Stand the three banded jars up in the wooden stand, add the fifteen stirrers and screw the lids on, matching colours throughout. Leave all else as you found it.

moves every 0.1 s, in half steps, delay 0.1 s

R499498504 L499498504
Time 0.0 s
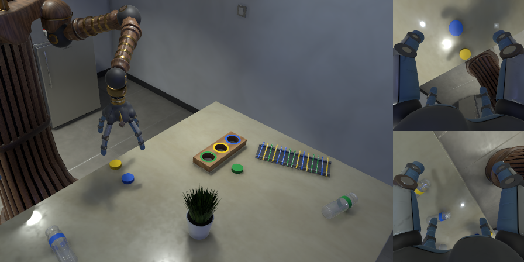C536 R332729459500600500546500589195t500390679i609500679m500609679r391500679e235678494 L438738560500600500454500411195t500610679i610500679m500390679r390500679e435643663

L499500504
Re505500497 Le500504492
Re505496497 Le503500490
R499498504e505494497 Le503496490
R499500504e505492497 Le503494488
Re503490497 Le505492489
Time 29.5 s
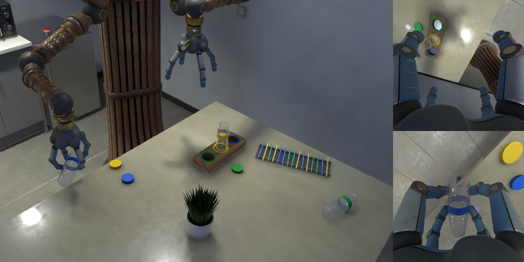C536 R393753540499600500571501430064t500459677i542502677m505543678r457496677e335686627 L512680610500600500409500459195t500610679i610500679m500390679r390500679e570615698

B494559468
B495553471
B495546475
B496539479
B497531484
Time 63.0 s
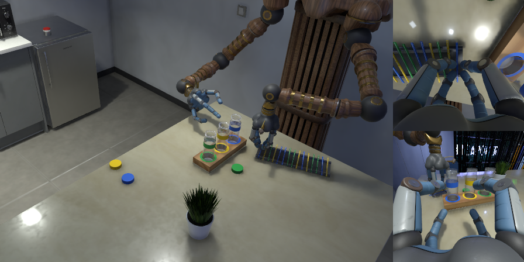C536 R538748639554500416440570461097t500442679i559500679m500558679r441499679e557747786 L598766599500600500409500458020t500520679i520500679m500480679r480500679e699692572

L504512499
L503526497
L503530497
L502526499
L493516502
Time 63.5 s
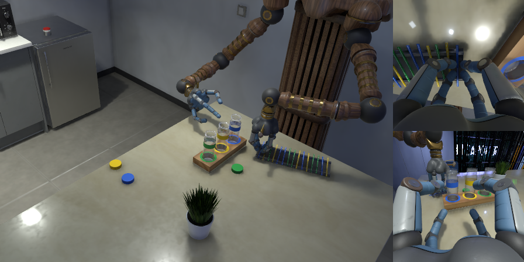C536 R538748639554500416440570461097t500442679i559500679m500558679r441499679e557747786 L598772598500600500409500458020t500520679i520500679m500480679r480500679e699695573

L486504507
L492502506
L504508501t500497500i497500500m500502500r502500500
L506510500t500495500i495500500m500504500r504500500
L506508500i495500500m500505500r505500500
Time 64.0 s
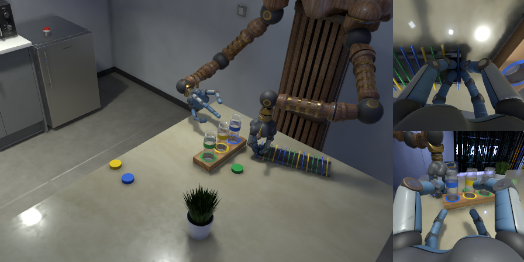C536 R538748639554500416440570461097t500442679i559500679m500558679r441499679e557747786 L597774599500600500409500458016t500517679i518500679m500481679r481500679e698696573

L504504501t500497499i496500498m500504499r504500499
Lt500495497i492500496m500508496r508500496
Lt500492495i488500493m500511493r511500493
Li490501495m499509495r509499495
L504498501t500492495i491502494m498508495r508498495
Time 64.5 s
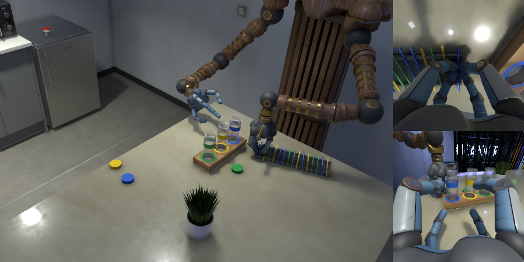C536 R538748639554500416440570461097t500442679i559500679m500558679r441499679e557747786 L597775599500600500409500458008t500514678i514498677m501487677r487502677e698696573

L504490501t500493496
L502478501497500503500i491504495r507497496
L501458502492502506500m498508495
L501438504485504510500r507496496
L497416505477508517500
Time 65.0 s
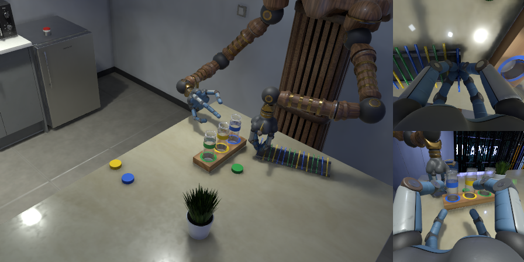C536 R538748639554500416440570461097t500442679i559500679m500558679r441499679e557747786 L596766599495600494409493460007t500513677i514498677m501487676r487502676e699692572

L494400509470512521500i491505495e505442483
L487392509464512526500e498434483
L480394511462512527500e487440488
L470396513460512525500
L461400515458512524500i490506495m497508496r507495497
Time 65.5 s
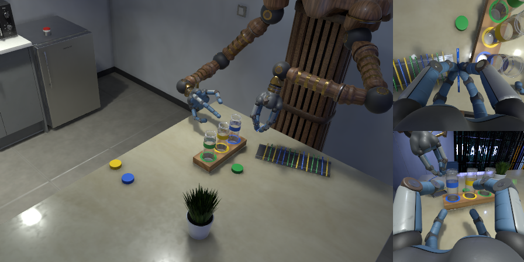C536 R538748639554500416440570461097t500442679i559500679m500558679r441499679e557747786 L589735600469586461411459480007t500513677i514498677m501487676r487501676e697676568

L452406518457512524500
L443412518457512524500
L435422520457510524500
L428436522457508522500i490507494m496509495
L430456523459508520500
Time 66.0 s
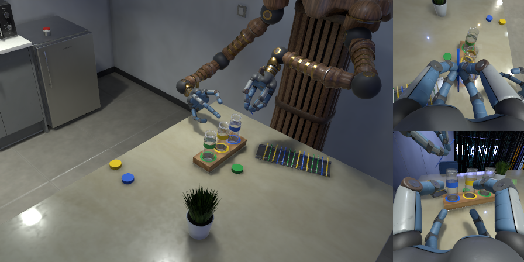C536 R538748639554500416440570461097t500442679i559500679m500558679r441499679e557747786 L571713605448557436421439510008t500514677i514499677m501486677r487501677e677662570

L439476519464506517500
L458494512474504512500
L476504506483502508500i491508494r507494495
L493504502
hold
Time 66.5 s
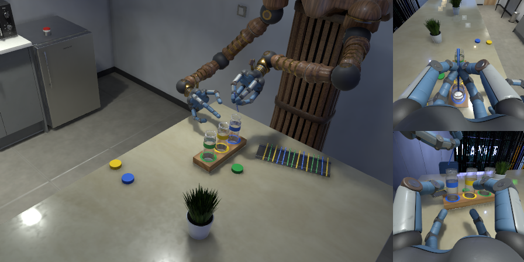C536 R538748639554500416440570461097t500442679i559500679m500558679r441499679e557747786 L562712607443540429427436522008t500514677i514499677m501486677r487501677e662660576

L504498501
hold
hold
hold
L504500499
hold
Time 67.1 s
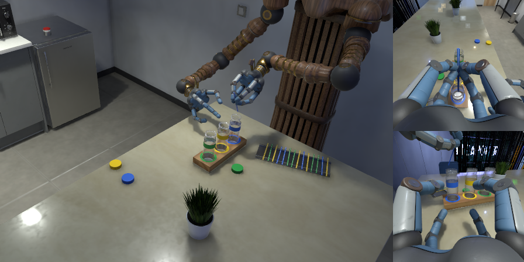C536 R538748639554500416440570461097t500442679i559500679m500558679r441499679e557747786 L561712607443541429427436522007t500514677i514499677m501486677r487501676e662660576

L504500499t501493496m495508496r507494497
hold
hold
hold
L499504496
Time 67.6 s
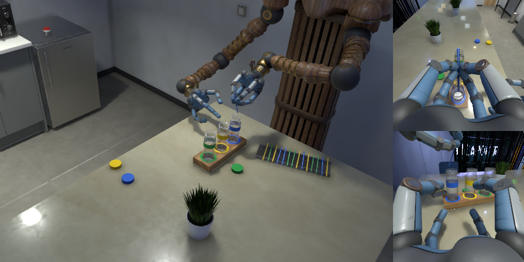C536 R538748639554500416440570461097t500442679i559500679m500558679r441499679e557747786 L562712607443541429427435522008t500514677i514499677m501486677r487501677e662660576

L497510489
L497524489501502498500
L500538494
L507548506t501493496i491508495r507493495
L515548514t501495497i493504497m496506497r505496497
